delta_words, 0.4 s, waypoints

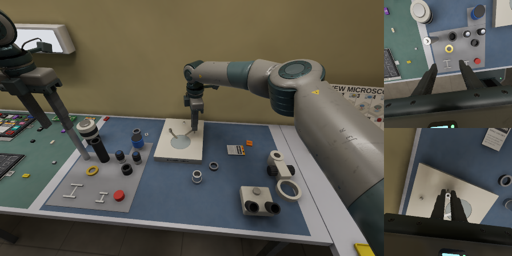R 11 508 594, -1 100 0, 15 0 -99, 14. L -404 326 392, 0 100 0, 100 0 -9, 60. Base. Camera 580, 0 66 75, 100 0 0

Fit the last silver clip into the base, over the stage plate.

R right 2 down 15 away 2 tipaway 0 close 14 L left 1 away 1 B500500500
